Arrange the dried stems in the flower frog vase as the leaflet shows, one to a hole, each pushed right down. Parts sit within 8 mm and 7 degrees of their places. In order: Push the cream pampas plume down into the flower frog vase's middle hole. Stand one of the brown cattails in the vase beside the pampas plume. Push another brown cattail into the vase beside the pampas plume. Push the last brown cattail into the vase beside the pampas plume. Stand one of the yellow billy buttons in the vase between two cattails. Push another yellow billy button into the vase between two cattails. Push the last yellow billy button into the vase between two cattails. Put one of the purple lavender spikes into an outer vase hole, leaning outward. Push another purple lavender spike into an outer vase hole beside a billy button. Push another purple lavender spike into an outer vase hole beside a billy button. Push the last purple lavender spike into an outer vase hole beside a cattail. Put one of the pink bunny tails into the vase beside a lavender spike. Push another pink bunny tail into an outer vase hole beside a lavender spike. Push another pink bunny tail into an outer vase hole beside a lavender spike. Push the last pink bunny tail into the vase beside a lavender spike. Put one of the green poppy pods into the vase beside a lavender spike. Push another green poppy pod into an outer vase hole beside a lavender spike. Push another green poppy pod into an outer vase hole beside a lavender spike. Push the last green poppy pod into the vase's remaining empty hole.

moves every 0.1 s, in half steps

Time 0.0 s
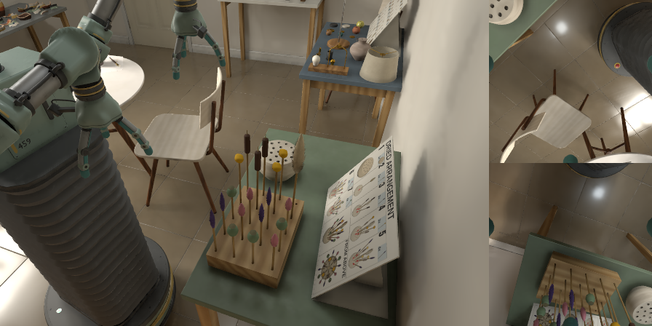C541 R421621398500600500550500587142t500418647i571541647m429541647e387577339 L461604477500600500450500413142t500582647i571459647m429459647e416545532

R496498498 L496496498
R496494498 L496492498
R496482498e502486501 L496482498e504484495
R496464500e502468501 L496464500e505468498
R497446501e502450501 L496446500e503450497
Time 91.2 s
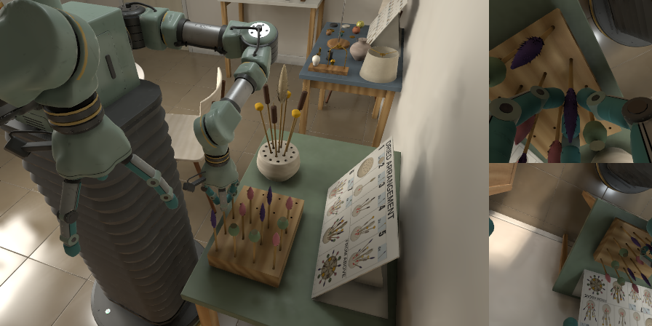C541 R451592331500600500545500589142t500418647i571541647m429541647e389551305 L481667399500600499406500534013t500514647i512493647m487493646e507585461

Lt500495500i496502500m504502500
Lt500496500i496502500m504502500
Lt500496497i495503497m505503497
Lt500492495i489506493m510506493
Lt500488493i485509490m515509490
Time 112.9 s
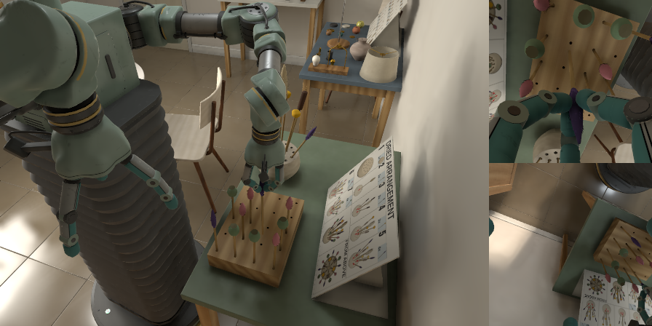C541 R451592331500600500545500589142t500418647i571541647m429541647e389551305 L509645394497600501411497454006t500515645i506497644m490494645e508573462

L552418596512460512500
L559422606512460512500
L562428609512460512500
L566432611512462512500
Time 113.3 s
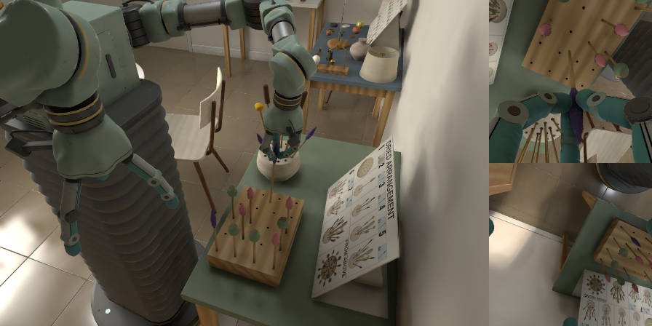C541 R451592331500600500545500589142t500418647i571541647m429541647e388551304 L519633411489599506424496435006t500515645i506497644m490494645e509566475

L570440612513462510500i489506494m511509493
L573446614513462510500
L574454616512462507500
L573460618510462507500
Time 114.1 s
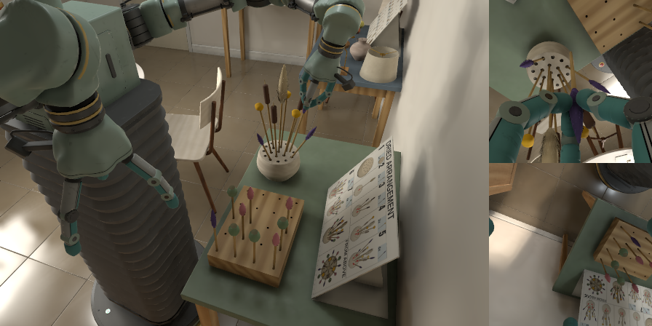C541 R451592331500600500545500589142t500418647i571541647m429541647e388551304 L543620448477597508458498409006t500515646i506497645m490494645e508558495

L564498630501458503500
L559508632499456502500
L549520634495456502500
L540530635492454503500
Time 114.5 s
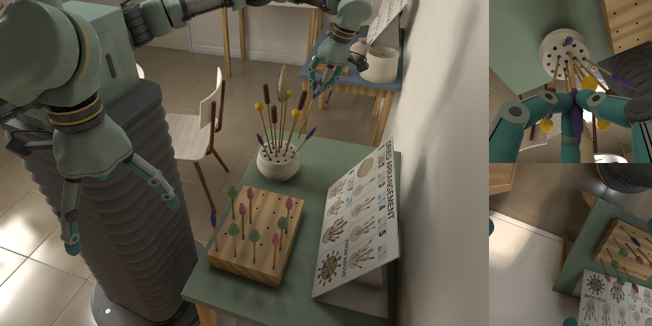C541 R451592331500600500545500589142t500418647i571541647m429541647e388551304 L552622469474597501482496402006t500515646i506497645m490494645e507560505

L528542634490454502500
L514552630486454503500
L495564624483454504500
L478572619481456503500
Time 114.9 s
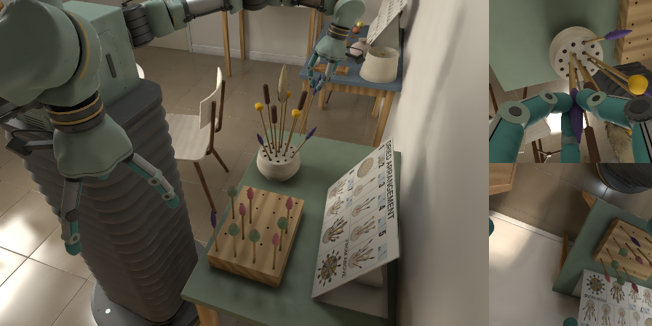C541 R451592332500600500545500589142t500418647i571541647m429541647e388551304 L555631489474595486508488401006t500515646i506497645m490494645e504567519

L460576609479456504500
L449576598479458504500
L448564576482464506500
L453548554487472505500
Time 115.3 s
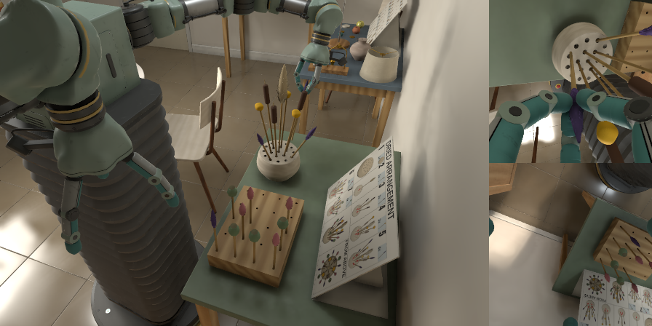C541 R451592332500600500545500589142t500418647i571541647m429541647e388551304 L548643504476592471530478407006t500515646i506497645m490494645e495576538

L468526530
L482510512497492503500
hold
Lm510509492
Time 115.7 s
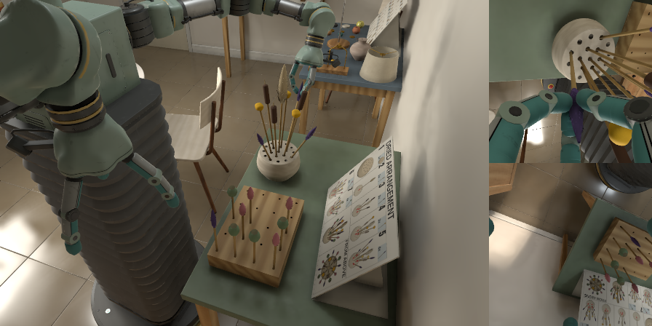C541 R451592332499600500545500589142t500418647i571541647m429541647e389551304 L545646507476591467535477409006t500515646i506497645m490494645e492578543

hold
hold
hold
hold
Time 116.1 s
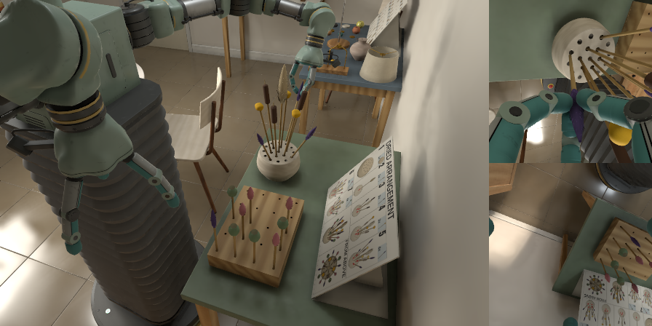C541 R451592332499600500545500589142t500418647i571541647m429541647e389551304 L545646507476591467535477409006t500515646i506497645m489494645e492578543

L494496498
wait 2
L494496498
hold
L496496498
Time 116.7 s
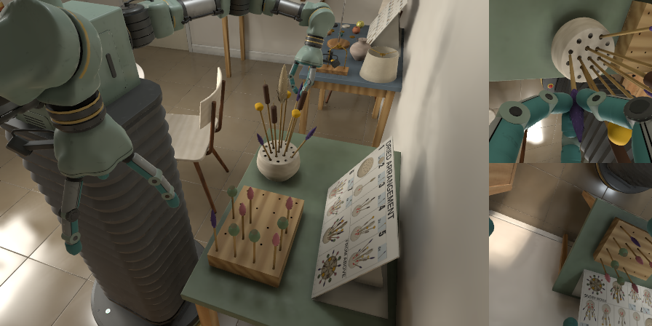C541 R451592332499600500545500589142t500418647i571541647m429541647e389551304 L545646507476591467535477409006t500515646i506497645m489494645e491578543

hold
L499500497
L501506492
L502512490
L498514488
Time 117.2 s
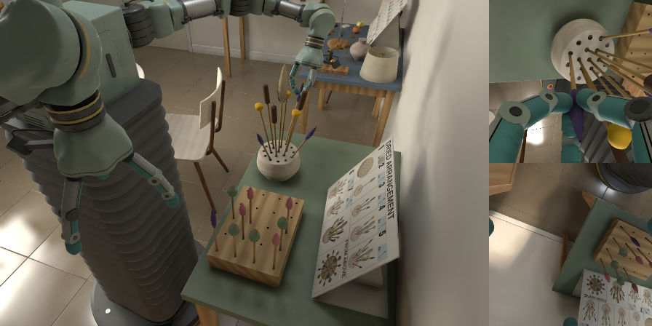C541 R451592332499600500545500589142t500418647i571541647m429541647e389551304 L545647506476591467535477409006t500515646i506497645m489494645e492579543

L489522489
L483532488
L480542485
L477552482
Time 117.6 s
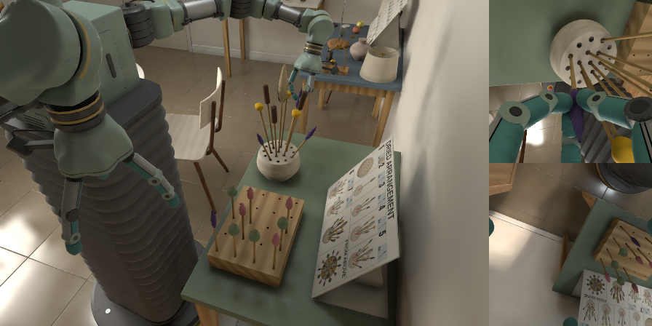C541 R451592332499600500545500589142t500418647i571541647m429541647e389551304 L544652504476591467535477409006t500515646i506497645m489494645e492581543

L482546481
L488530488
hold
hold
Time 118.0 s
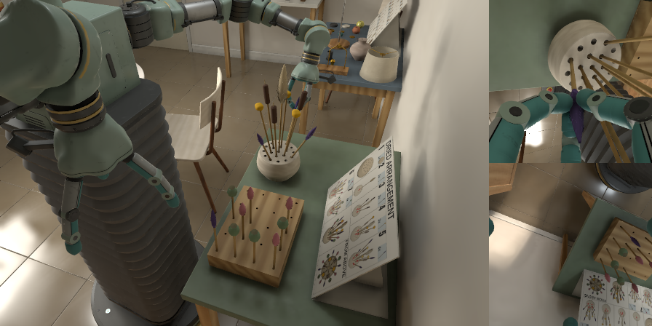C541 R451592332499600500545500589142t500418647i571541647m429541647e389551304 L542658502476591467535477409006t500515646i506497645m489494645e492583543

hold
Lt500492496i493504495m508507495
Lt500497499i497502499m503502499
Lt500501500i501500500m499500500
Lt500502500i502499500m498499500
Lt500502500
hold
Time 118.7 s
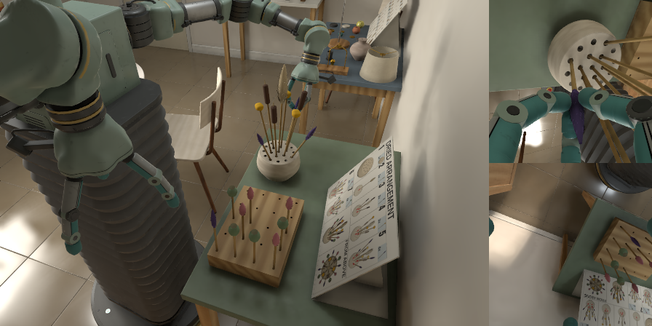C541 R451592332499600500545500589142t500418647i571541647m429541647e389551304 L542658502476591467535477409011t500517646i507496645m488493645e492583543

L497492501t500503500i503498500m497498500
L504466510t500503500
L511436520i505497501
L519412526501504498500i508496501m498498501
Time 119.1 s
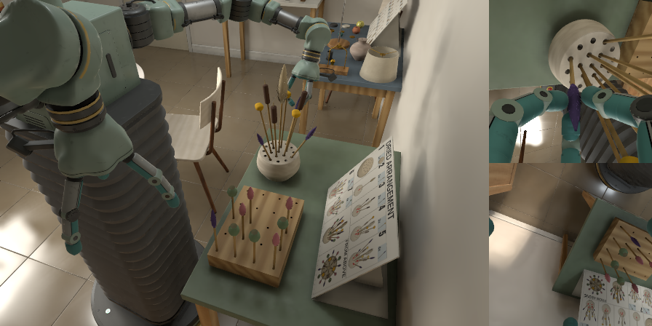C541 R451592332499600500545500589142t500418647i571541647m429541647e389551304 L543655503476591467535477409017t500520646i510494645m485492645e492582543

L523402523500510496500i507496501m498498501
L528392501501522494500m498498501
L529384473503534493500t500500501i503498501m498499501
L526386439506542492500
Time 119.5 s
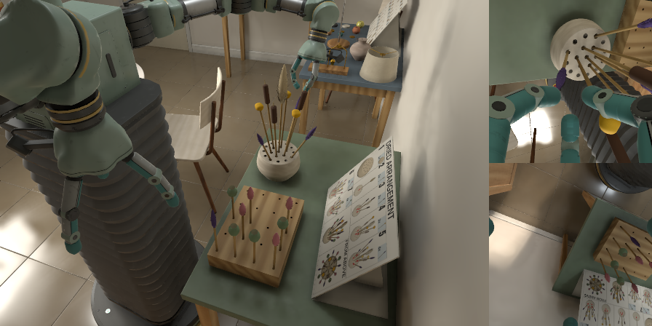C541 R451592332500600500545500589142t500418647i571541647m429541647e389551304 L548639505475592470525476406024t500521646i517490646m483490646e494575540

L516392416506546492500
L503408397506548492500
L488424384505548493500
L471444375505550493500
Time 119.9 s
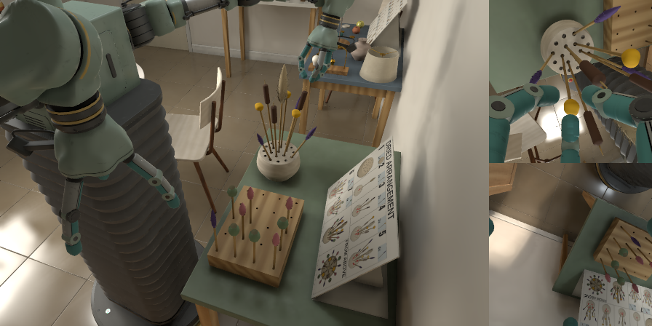C541 R451592332499600500545500589142t500418647i571541647m429541647e389551304 L550624490473594479499478402025t500521647i518490646m482490646e500567529

L457460371502548494500
L445476368502548494500
L438488369501546494500
L430500372500544496500
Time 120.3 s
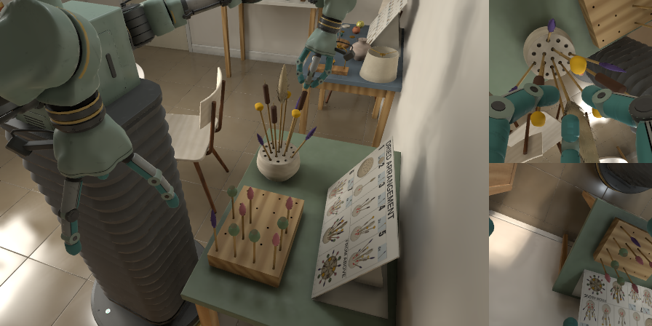C541 R451592332499600500545500589142t500418647i571541647m429541647e389551304 L543619469472595489472481406025t500521647i518490646m482490646e503562520

L424510376498542495500
L418518380498540495500
L415524383496538494500
L413530387496538494500
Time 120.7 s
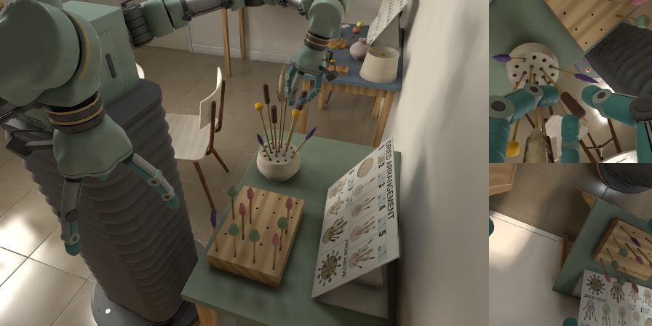C541 R451592331499600500545500589142t500418647i571541647m429541647e389551304 L531621449473596495451482415025t500521647i518490646m482490646e506563511

L413532389496536494500
L409536392496536494500
L408538394494536493500
L408542395494536493500
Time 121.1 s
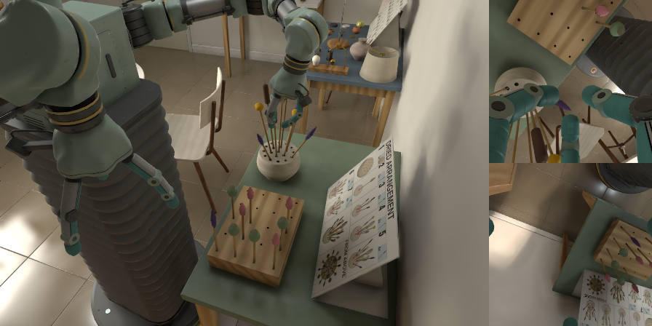C541 R451592331499600500545500589142t500418647i571541647m429541647e388551304 L517627432476597499434482427025t500521647i518490646m482490646e509566500

L407542397494534493500
L406544399494534493500
L405546401494534493500
L405546401494534493500
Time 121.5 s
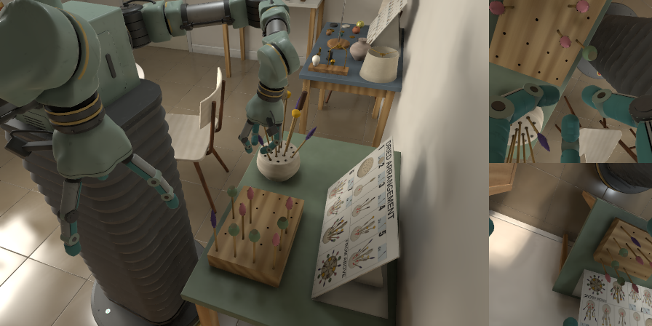C541 R451592331499600500545500589142t500418647i571541647m429541647e388551304 L503635415480598500420484442025t500521647i518490646m482490646e511570485

L404548403494534493500
L406548404493534491500
L406550405493536491500
L407550406494538489500
